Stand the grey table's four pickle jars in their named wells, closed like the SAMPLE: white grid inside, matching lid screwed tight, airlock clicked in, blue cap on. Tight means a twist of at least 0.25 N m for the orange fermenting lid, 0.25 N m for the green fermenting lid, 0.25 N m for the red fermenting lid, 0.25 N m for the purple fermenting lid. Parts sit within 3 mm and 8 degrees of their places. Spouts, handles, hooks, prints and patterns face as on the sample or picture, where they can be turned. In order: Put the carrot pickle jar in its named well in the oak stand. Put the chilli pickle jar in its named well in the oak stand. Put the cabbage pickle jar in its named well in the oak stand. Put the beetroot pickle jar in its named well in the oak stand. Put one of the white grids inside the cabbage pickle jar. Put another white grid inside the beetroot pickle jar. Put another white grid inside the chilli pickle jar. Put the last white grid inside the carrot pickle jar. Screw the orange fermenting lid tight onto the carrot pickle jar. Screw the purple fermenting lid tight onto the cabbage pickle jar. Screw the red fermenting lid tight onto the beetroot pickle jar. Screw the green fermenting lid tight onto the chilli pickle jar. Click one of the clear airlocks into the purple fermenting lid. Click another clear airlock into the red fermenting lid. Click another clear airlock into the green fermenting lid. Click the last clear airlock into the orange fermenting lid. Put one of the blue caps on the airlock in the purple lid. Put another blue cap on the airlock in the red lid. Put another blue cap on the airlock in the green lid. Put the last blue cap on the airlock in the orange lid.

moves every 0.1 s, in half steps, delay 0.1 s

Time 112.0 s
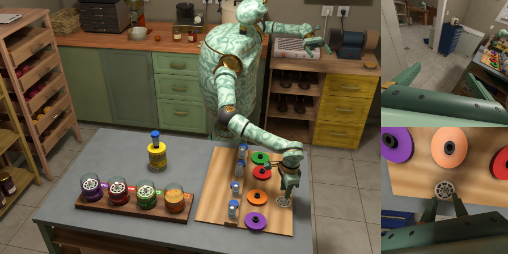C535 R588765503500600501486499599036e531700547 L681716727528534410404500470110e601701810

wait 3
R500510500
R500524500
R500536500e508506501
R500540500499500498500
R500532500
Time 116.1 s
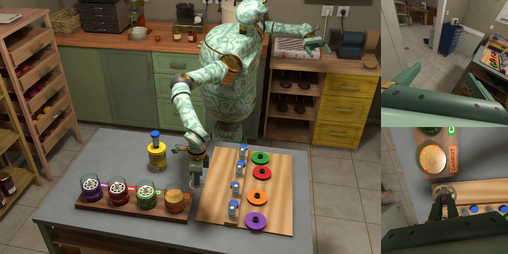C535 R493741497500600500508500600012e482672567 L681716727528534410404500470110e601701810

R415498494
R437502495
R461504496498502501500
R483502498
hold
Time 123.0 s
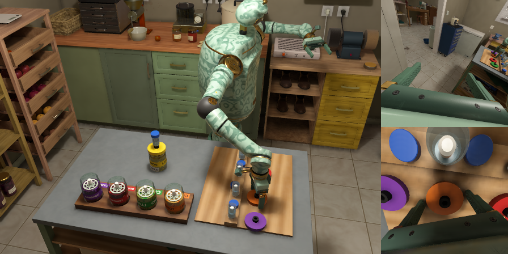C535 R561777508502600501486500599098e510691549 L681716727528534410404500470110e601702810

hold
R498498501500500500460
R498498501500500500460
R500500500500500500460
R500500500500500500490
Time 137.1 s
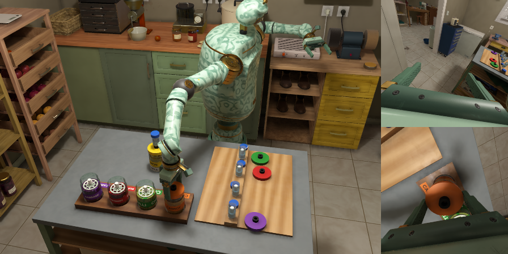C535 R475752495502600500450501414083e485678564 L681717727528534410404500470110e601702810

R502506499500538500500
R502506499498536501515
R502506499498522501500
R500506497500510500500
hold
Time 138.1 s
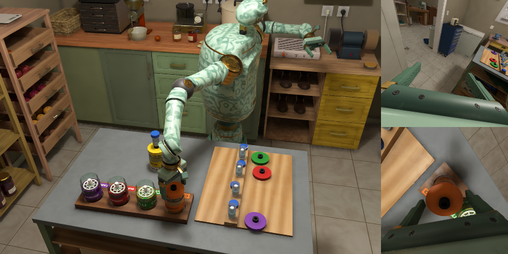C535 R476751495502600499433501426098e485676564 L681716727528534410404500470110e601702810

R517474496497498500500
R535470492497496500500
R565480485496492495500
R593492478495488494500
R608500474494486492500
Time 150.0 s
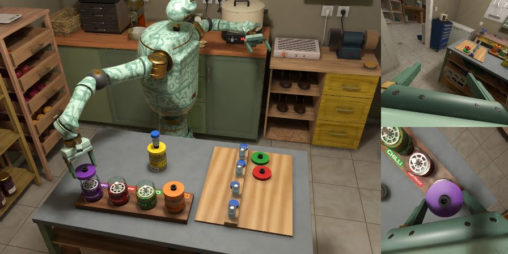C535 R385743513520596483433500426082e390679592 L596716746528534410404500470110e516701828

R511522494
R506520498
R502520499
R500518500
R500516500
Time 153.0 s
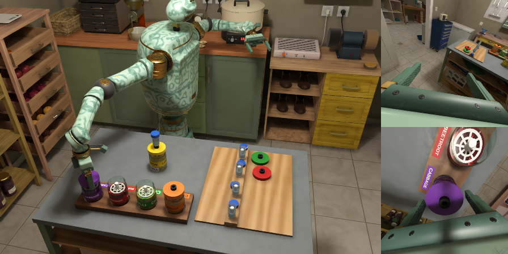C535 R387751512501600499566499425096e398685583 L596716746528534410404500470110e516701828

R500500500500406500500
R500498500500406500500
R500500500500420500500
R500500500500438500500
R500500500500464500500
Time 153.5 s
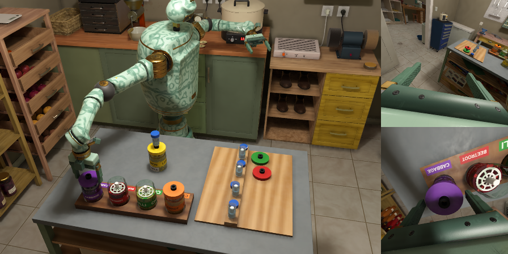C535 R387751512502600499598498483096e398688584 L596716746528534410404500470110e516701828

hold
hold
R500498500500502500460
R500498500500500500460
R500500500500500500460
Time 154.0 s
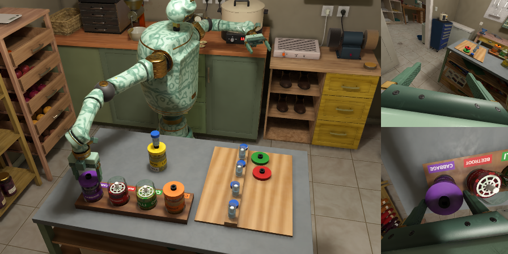C535 R387751512502600499599498488082e398688584 L596716746528534410404500470110e516701828

R500500500500500500490
R500500500500500500490
R500502500500500500490
R500504500500504500500
R500504500500526500500e500506500
R500504500500550500500
R500504500500576500500
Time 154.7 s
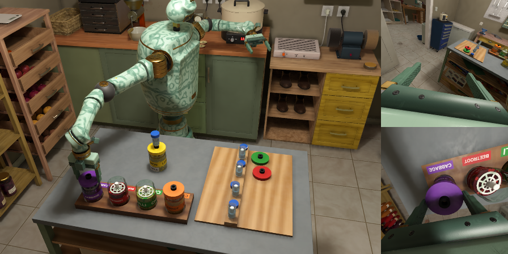C535 R387751512502600499596498471082e398688584 L596716746528534410404500470110e516702828

R500504500500594500500
R500504500500602500500
R500504500500604500500
R500504500500604500500
R500504500500604500500
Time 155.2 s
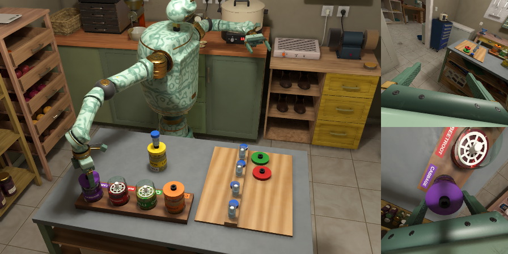C535 R387751512501600499528499404082e399685583 L596716746528534410404500470110e516702828

R500504500499604498500
R500504500499602498500
R502504499500604500500
R502504499500602500500
R500504500499586498500
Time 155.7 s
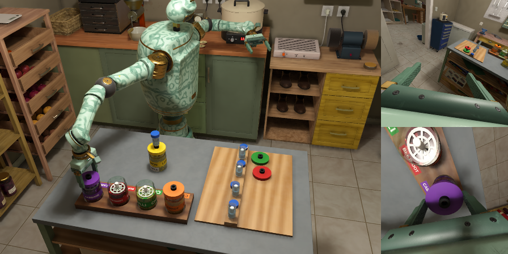C535 R387751512501600500448501415082e401681582 L596716746528534410404500470110e516702828

R500504500499568498514
R502504499500538500500
R502504499498516501500
R500500500
hold
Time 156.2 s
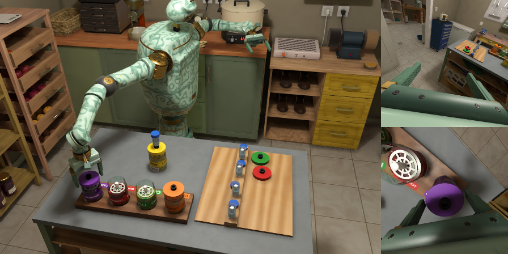C535 R387752512501600499423500436096e401680582 L596716746528534410404500470110e516702828

hold
hold
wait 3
R497498500
hold
R498500501
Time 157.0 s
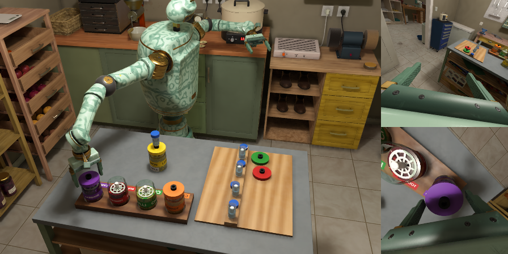C535 R387752512501600499423500436096e401680582 L596716746528534410404500470110e516702828

hold
hold
R500500500500474500500
R500500500502444499500
R500498500502420499500
R500498500500404500500
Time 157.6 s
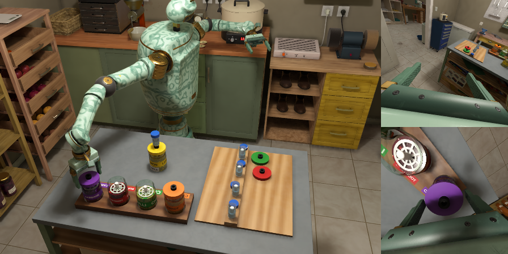C535 R387752512502600499458500409096e400681582 L596716746528534410404500470110e516702828

R500498500500396500500e491520505
R500500500500394500500
R500500500500396500500
R498500501501394502500
R500498500501396502500
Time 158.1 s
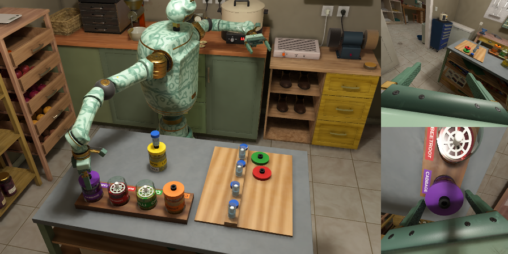C535 R387752512502600499542499409096e399686583 L596716746528534410404500470110e516701828

R500498500500394500500
R500500500500394500500
R500500500500394500500
R500500500500394500500
R500498500500394500500
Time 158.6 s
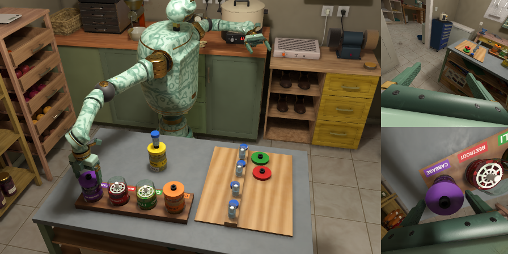C535 R387752512502600499599498483096e398689584 L596716746528534410404500470110e516701828

R500498500500394500500
R498500501501396502500
R500500500501394502500
R500500500500396500500
R500498500500396500500
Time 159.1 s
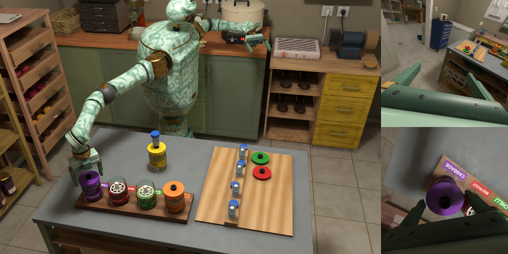C535 R387752512502600499569499572096e398691584 L596716746528534410404500470110e516701828

R500498500500396500500e498518504
R500500500500394500500
R500500500500394500500
R500498500500394503500
R498498501498394501500
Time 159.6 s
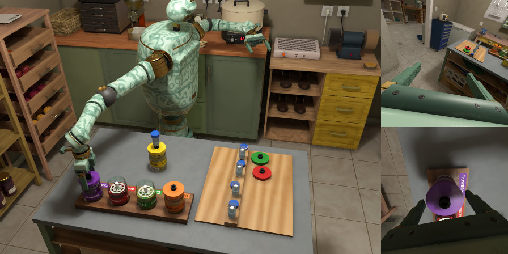C535 R387752512501600499471501596096e398695584 L596716746528534410404500470110e516701828

R498500501500396500500
R500500500501394502500
R502500499501394502500
R500498500500398500500
R500498500500412500500
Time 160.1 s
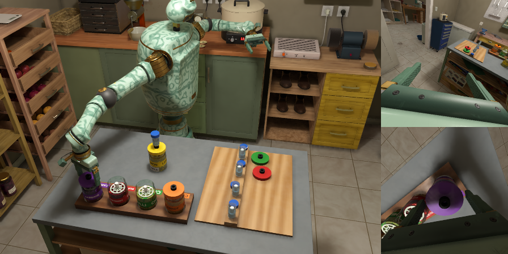C535 R387752512501600499408502540096e398697584 L596716746528534410404500470110e516701828

R500500500500432500500
R500500500500460500500
hold
hold
R500498500500500500460
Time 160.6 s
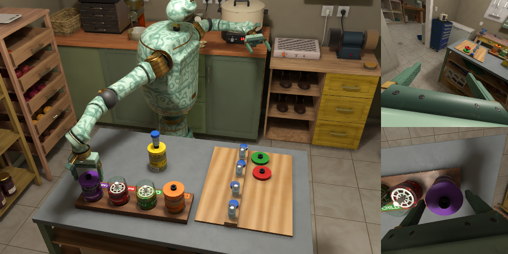C535 R387752512502600499400502509096e398698584 L596716746528534410404500470110e516701828

R500500500500500500460
R500500500500500500460
R500500500500500500490
R500500500500504500490
R500506500500516500490
R500514500500530500500
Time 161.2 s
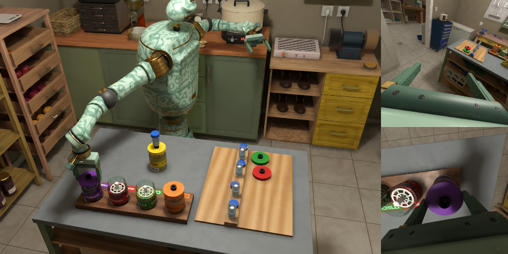C535 R387752512501600499401502511083e398697584 L596716746528534410404500470110e516701828

R500522500500538500500
R499528498500540500500e503514500
R497530500502550499500
R497530500500564497500
R497530500500586497500
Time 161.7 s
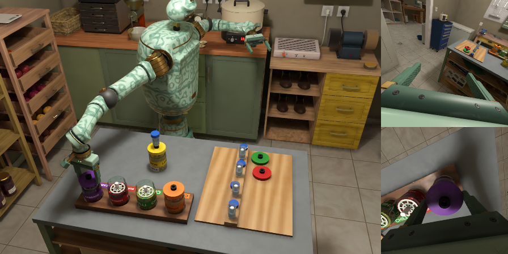C535 R387752513501600499412501547083e399697583 L597717746528534410404499470110e516701828

R497530500500604497500
R499530498500612497500
R499530498499614498500
R499530498499616498500
R499530498499614498500
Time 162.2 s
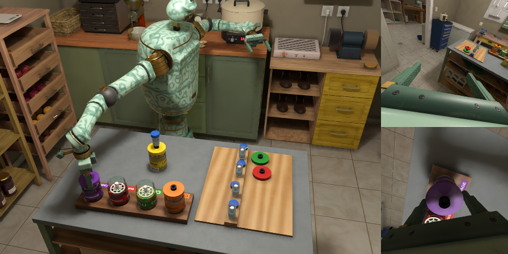C535 R387752513501600500497500600083e399695583 L597717747528534410404500470110e516701828

R499530498499612498500
R499530498499614498500
R499530498499614498500
R499530498499614498500
R499530498499614498500e492506506
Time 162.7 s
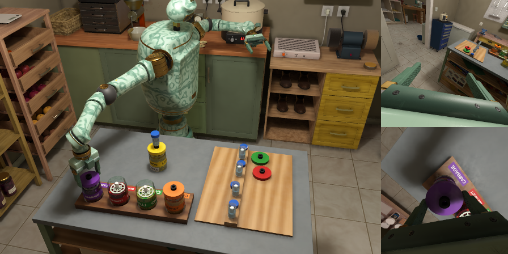C535 R387752513502600500583499555083e399691583 L597717747528534410404499470110e516701828

R497530497500614500500
R497530497500614500500
R499530498500612500500
R499530498500614500500
R499530498500612500500
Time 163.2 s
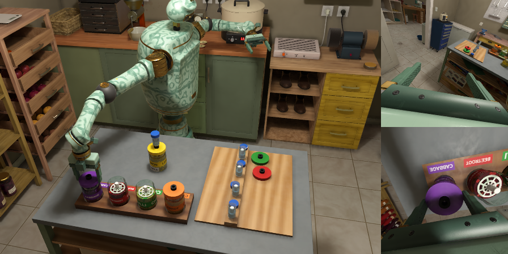C535 R387752513502600499594498467083e399689583 L597717747528534410404499470110e516701828

R499530498500614500500
R499530498502616499500
R499530498502616499500
R499530496502614499500
R499530496502614499500
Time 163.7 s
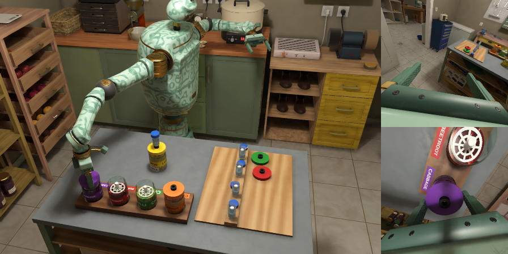C535 R387752513501600499522499402083e399686583 L597717747528534410404499470110e516701828

R500530497500612500500
R500530497499598498500
R500530497499576498500
R500532497500546500500
hold
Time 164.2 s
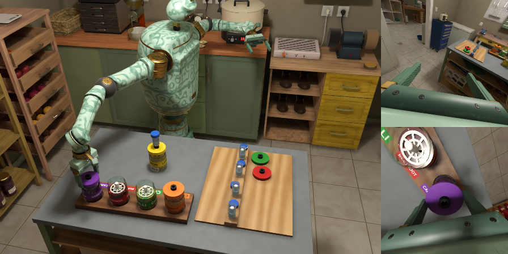C535 R387752513501600499444500417083e400683582 L597717746528534410404499470110e516701828

hold
hold
R500518497500518500500
R500508497500534500500
R499506496500538500500
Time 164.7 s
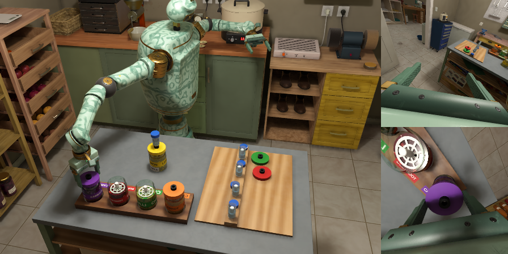C535 R387752513501600499433500426083e400682582 L597716746528534410404500470110e516701828

R500506497500534500515
R502506499500522500500
hold
hold
R500498500
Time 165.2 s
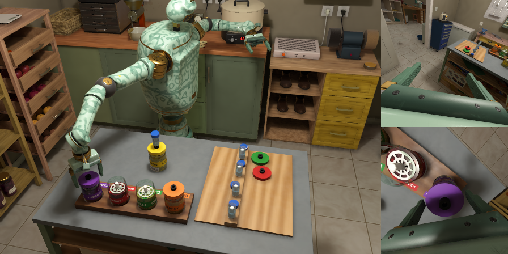C535 R387753512501600499422501438098e400682582 L596716746528534410404500470110e516701828

R500494500
R500490500
R498484501
R503480500
R518474506500492500500
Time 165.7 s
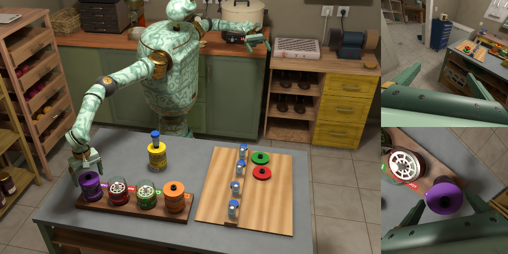C535 R387750512501600499421501438098e400680582 L596716746528534410404500470110e516701828

R536470512500482500500
R554470518500472500500e478474523
R569474521500466500500e479478525
R579480523500464500500
R581482524500464500500
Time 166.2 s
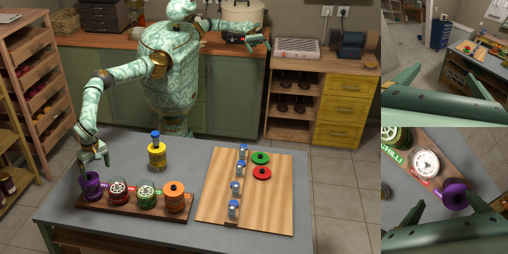C535 R400743516501600499437500423098e395673588 L596716746528534410404500470110e516701828

R577488522500466500500
R571492520502466499500
R565496519502466499500
R563498521502464499500e502504496
R567498522502464499500e502508496
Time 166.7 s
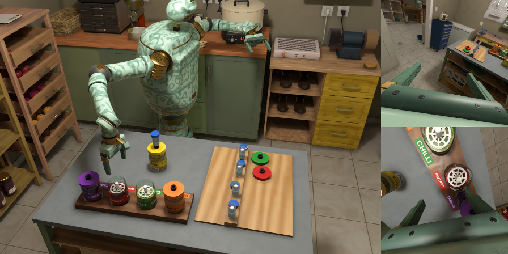C535 R421740522501600499468499405098e395671589 L596716746528534410404500470110e516701828

R572498521500464500500e505508493
R575500522500464500500
R576502523503462500500
R576502523503462500500
R576502523502462499500
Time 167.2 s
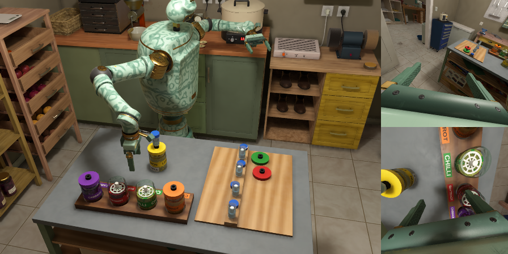C535 R438740528500600500498500400098e398672586 L596716746528534410404500470110e516701828

R577500525500464500500
R576500523500464500500e522520477
R576500523502464499500
R577500522502462499500
R576502523500464500500
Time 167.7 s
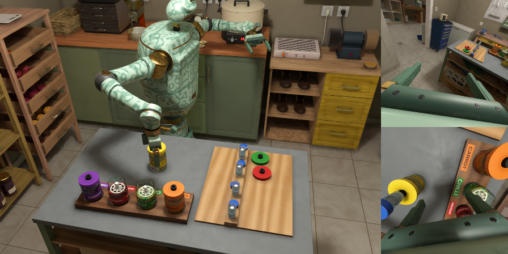C535 R460740534500600500535500406098e404676579 L596716746528534410404500470110e516701828

R576502523500464500500
R576504523500464500500
R576504523500462500500
R577506525502462499500
R574508524502464499500
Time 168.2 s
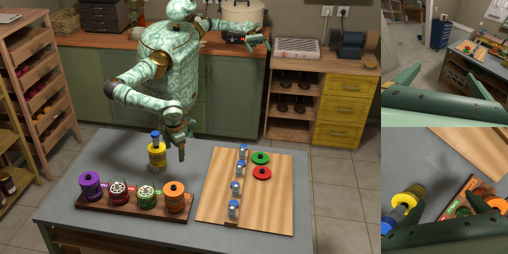C535 R479741540500600500562500421098e416681572 L596716746528534410404500470110e516701828

R576512523500464500500
R575512522500464500500
R575514522500462500500
R573516523500462500500
R574518524500464500500
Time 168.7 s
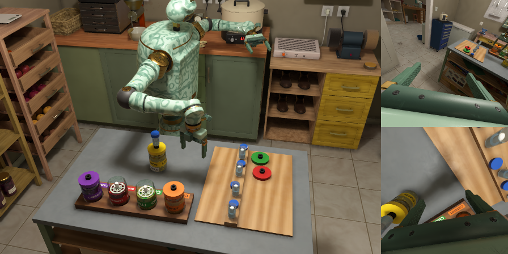C535 R501745546500600500587500450098e431690566 L596716746528534410404500470110e516701828

R573520523500464500500
R572520521500464500500
R573522523500462500500
R571522524500464500500
R567520522500466500500e564516502
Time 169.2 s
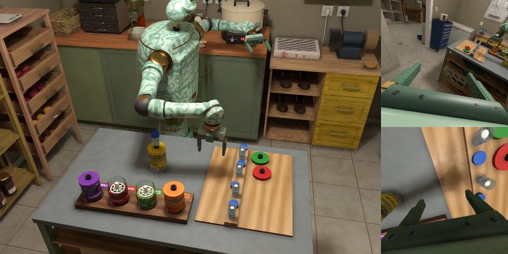C535 R520750552499600500598501482098e449698565 L597716746528534410404500470110e516701828

R555514517500472497500e549512504
R537508511500480497500
R517506504
hold
hold
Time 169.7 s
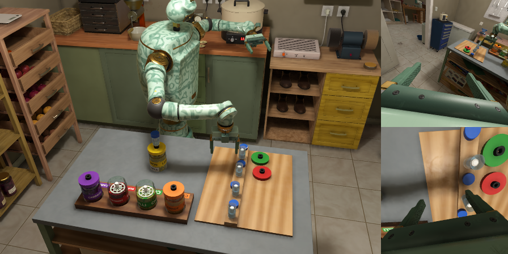C535 R529753555500600500600500496098e457700566 L597716746528534410404500470110e516701828

R498498501
hold
B502500500
B506501500
B511502500
B515503500
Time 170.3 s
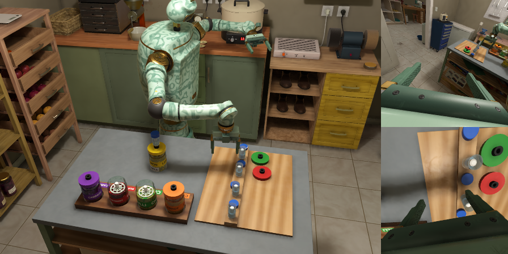C535 R531752554500600500600500496098e459700565 L598716745528534410404500470110e519701828

B519504501
B523504501
B526505501
B528505500
B529505500
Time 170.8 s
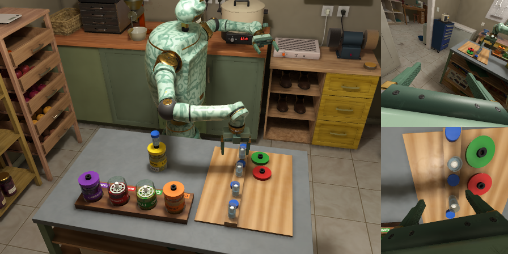C535 R544752552500600500600500497098e472700562 L611716743528534410405500470110e531701825

B530505501
B531506501
B530506501
B528506500
B527505500
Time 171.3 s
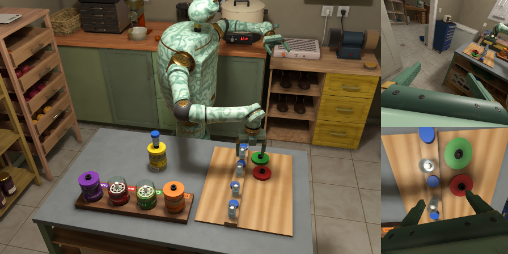C535 R560753549500600500600500497098e488700559 L627717740528534410405500470110e546701822

B525504500
B521504501
B518504501
B514503500
B510501500
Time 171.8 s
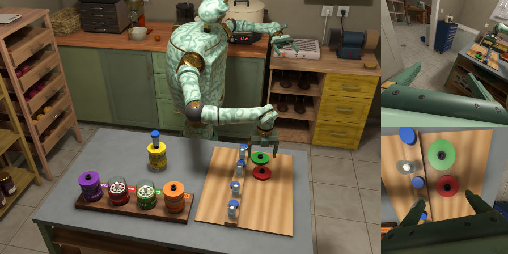C535 R571752547500600500600500497098e499700557 L637716738528534410405500470110e557701820

hold
hold
hold
hold
hold
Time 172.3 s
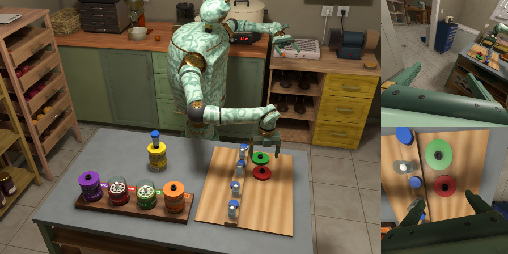C535 R572752546500600500600500497098e500700556 L638716737528534410405500470110e558701819

hold
hold
hold
hold
R500502500
R500512500500504500500
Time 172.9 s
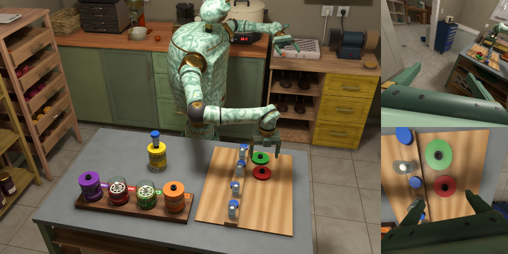C535 R572752546500600500600500497098e500700556 L638716737528534410405500470110e558701819

R500528500500510500500
R500552500500516500500
R500568500500522500500
R500556500500520500500
R502532499499514498500
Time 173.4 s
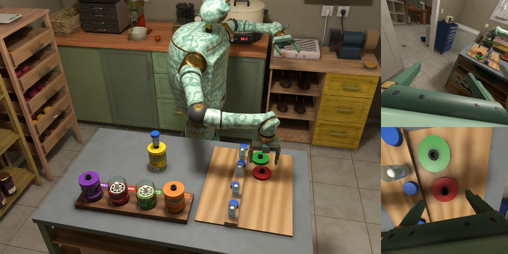C535 R572764546500600500599501484098e501704557 L638716737528534410405500470110e558701819

R503512500
hold
R500500500
hold
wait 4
R497510500
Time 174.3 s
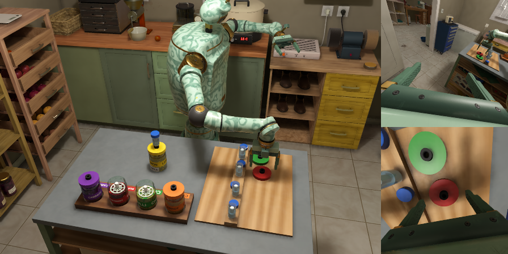C535 R573767546500600500598500480098e501705558 L638716737528534410405500470110e558701819

R496524498
R496538498
R496542498502500499500
R497534500
R497520500
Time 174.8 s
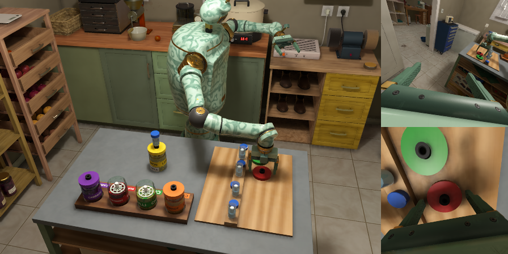C535 R572776545501600501598500480098e501708559 L638716737528534410405500470110e558701819

R498508501
hold
hold
R500500500500500500460
R500500500500500500460
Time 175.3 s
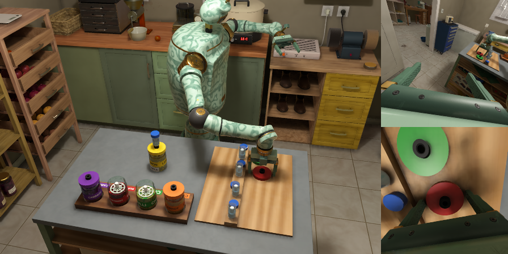C535 R572777545501600500598499480092e501709559 L638716737528534410405500470110e558701819

R500500500500500500460
R500498500500500500490
R500498500500500500490
R500500500500500500490
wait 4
R498492501
R498484501
R500476500
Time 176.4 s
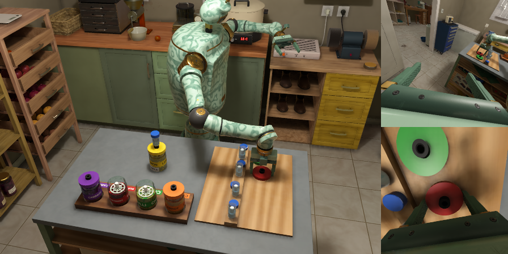C535 R572776546501600500598499480082e501708559 L638716737528534410405500470110e558701819

R500470500500498500500
R500450500500492500500
R499430498500482500500
R492418496501472502500
R482416494501466502500
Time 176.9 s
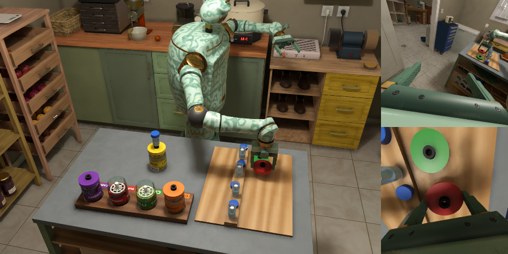C535 R571761545501600500600499492082e499703557 L638716737528534410405500470110e558701819

R467432491501466502500
R451454488501468502500
R442472486501466502500
R435480484500464500500
R425484481500464500500
